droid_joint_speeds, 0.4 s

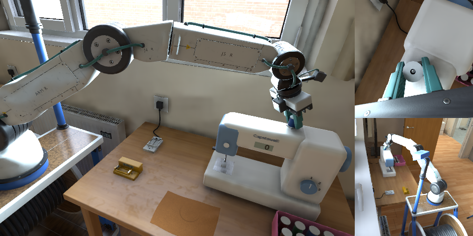R joints -24 52 46 8 54 -17, 1052 352 299, 39 29 -87, 61 -80 1, 27. Camera 916 -306 611, -32 81 -49, 92 39 4

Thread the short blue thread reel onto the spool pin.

[0.00, 0.00, 0.00, 0.00, 0.00, 0.00, 0.62]
